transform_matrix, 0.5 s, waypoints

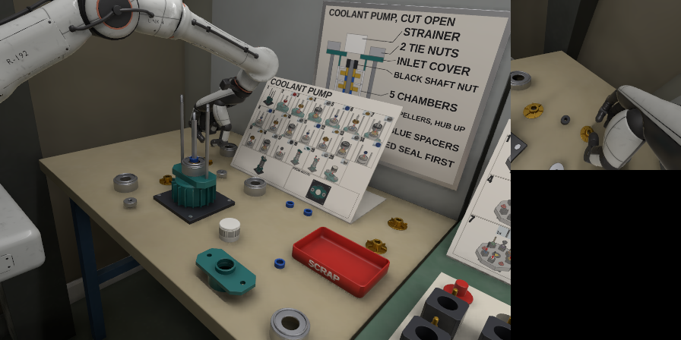R 705 77 64, -11 -1 -99, -11 99 0, 13, tips 25 42 155, 25 92 156, 9 61 105, -14 57 94, -30 56 85. Base. Camera 46 -711 457, 68 61 -41, 69 -72 7
matrix: -0.988 -0.106 -0.110 0.705 -0.106 0.994 -0.008 0.077 0.110 0.004 -0.994 0.064; gripper: 0.013; thumb: 0.025 0.042 0.155; index: 0.025 0.092 0.156; middle: 0.009 0.061 0.105; ring: -0.014 0.057 0.094; little: -0.030 0.056 0.085
base: 0.000 0.000 0.000

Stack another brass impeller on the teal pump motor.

matrix: -0.988 -0.133 -0.081 0.710 -0.132 0.991 -0.010 0.090 0.082 0.001 -0.997 0.011
